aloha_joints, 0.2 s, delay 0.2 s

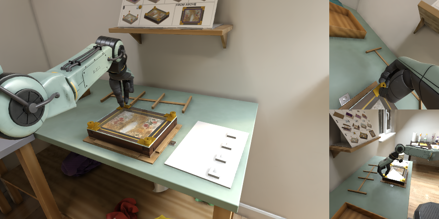R joints -37 18 81 9 -64 -15, 546 414 71, 0 0 -100, 63 78 0, 9, tips 17 42 147, 31 69 150, 7 71 150, -13 52 67. Torso joints 740. Base. Camera 242 -281 411, 53 71 -46, 79 -61 -3
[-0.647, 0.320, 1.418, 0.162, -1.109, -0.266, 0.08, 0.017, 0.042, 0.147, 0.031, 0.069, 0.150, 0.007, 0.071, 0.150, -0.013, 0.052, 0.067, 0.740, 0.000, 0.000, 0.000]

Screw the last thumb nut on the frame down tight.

[-0.669, 0.307, 1.441, 0.082, -1.104, -0.129, 0.00, 0.026, 0.064, 0.139, 0.028, 0.058, 0.146, 0.007, 0.058, 0.144, -0.013, 0.052, 0.067, 0.740, 0.000, 0.000, 0.000]
